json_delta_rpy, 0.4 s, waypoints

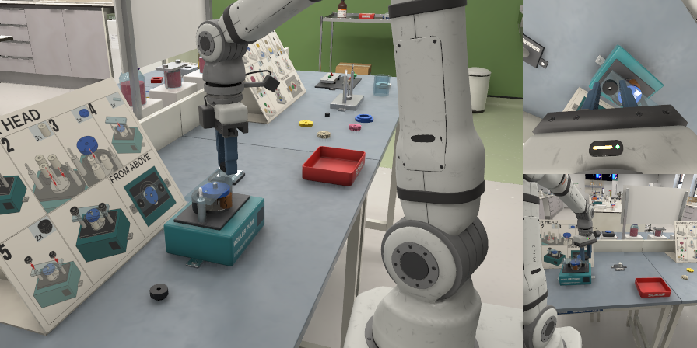R 428 -169 130, -1 0 -100, -64 77 0, 35. Camera 103 647 484, 28 -88 -39, -95 -30 -1

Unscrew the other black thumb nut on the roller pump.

{"arm": {"position": {"x": 0.2, "y": -0.1, "z": -0.2}, "rotation": {"roll": -0.1, "pitch": -0.4, "yaw": -49.0}, "grip": 0.00}}
